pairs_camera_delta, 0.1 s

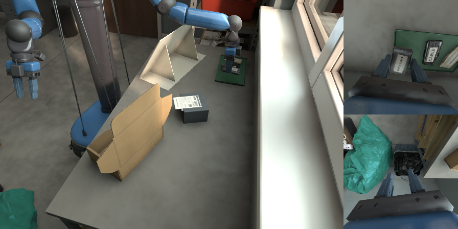R -538 -73 841, -9 94 34, 100 9 1, 40. L 301 -244 1166, 11 73 68, 36 -66 66, 54. Base. Camera 738, 0 -71 -71

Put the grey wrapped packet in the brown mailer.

R: position x=+0 y=+1 z=+0 | L: position x=-20 y=+1 z=-47 rotation rx=-0.1 ry=+4.3 rz=+5.3 grip=-3 | base forward=+0 left=+0 turn_left=+0.0
